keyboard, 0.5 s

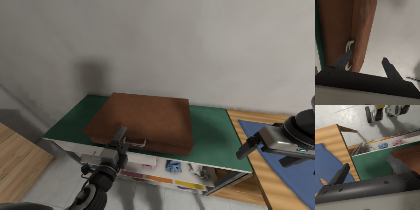R 311 327 125, 0 100 0, -98 0 17, 110. L -137 402 237, 16 18 97, 4 -98 18, 90. Base. Head 10 42. Camera 579, 0 67 74, 100 0 0

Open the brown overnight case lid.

L> f2 s6
